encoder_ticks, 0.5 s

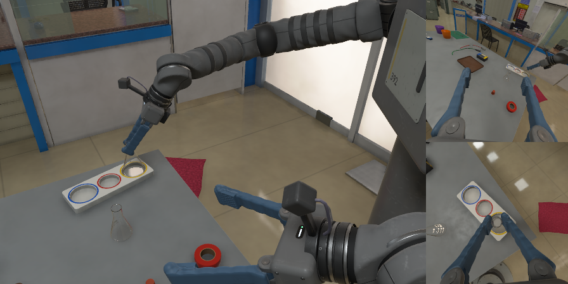R joints 68 27 -77 81 -155 78 24, 720 -114 98, 53 9 -84, 18 -98 0, 21. L joints -25 48 33 141 -130 55 -8, 467 339 285, 88 -37 -31, -36 -93 10, 124. Camera 426 659 644, 7 -83 -56, -100 -8 0
2827,2356,1177,2972,288,2939,2326,21,1763,2589,2424,3655,568,2669,1955,124

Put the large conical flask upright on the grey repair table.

2865,2366,1152,2989,313,2947,2338,11,1763,2589,2424,3655,568,2669,1955,124
